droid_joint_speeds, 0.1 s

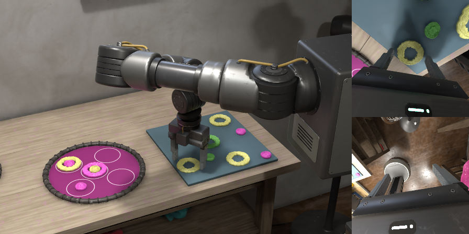R joints 147 45 -136 114 -75 33 148, 448 -379 327, 0 0 -100, 0 -100 0, 110. L joints 91 55 -115 126 -70 -13 111, 385 346 32, 0 0 -100, -74 -67 0, 82. Torso joints 725. Camera -933 779 1010, 82 -25 -51, -29 -96 -1

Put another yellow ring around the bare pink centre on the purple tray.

[0.00, 0.00, 0.00, 0.00, 0.00, 0.00, 0.00, 0.00, -0.05, -0.02, 0.00, -0.03, 0.03, -0.04, -0.02, 0.34, 0.000]
